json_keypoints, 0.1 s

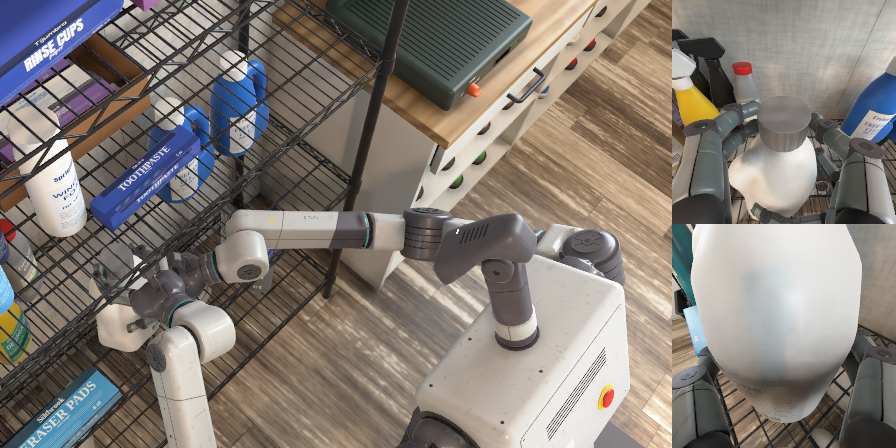R 802 291 108, 56 77 -32, 81 -59 0, 113, tips 0 -68 145, 12 63 147, -12 62 147. L 800 301 252, 96 -5 -27, -5 -100 0, 50, tips 0 34 145, 12 -33 147, -12 -33 147. Camera 205 648 1517, 25 -45 -85, -75 -65 12
{"right": {"points": [734.8, 199.4, 147.0, 747.8, 330.4, 108.2, 855.6, 252.2, 108.7], "thumb": [0.0, -68.0, 145.2], "index": [11.5, 62.7, 146.9], "middle": [-11.5, 61.9, 147.1]}, "left": {"points": [684.8, 306.2, 284.2, 798.5, 265.8, 251.8, 801.8, 335.5, 251.7], "thumb": [0.0, 33.6, 145.0], "index": [11.5, -33.4, 146.6], "middle": [-11.5, -33.1, 146.6]}}

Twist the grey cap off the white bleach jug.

{"right": {"points": [735.1, 199.7, 147.0, 747.6, 331.2, 108.3, 856.4, 252.0, 108.4], "thumb": [0.0, -68.2, 145.4], "index": [11.5, 63.1, 147.0], "middle": [-11.5, 62.3, 147.2]}, "left": {"points": [685.4, 306.3, 298.0, 799.4, 273.2, 265.5, 802.1, 328.3, 265.4], "thumb": [0.0, 5.1, 136.1], "index": [11.5, -10.5, 140.7], "middle": [-11.5, -10.2, 140.7]}}
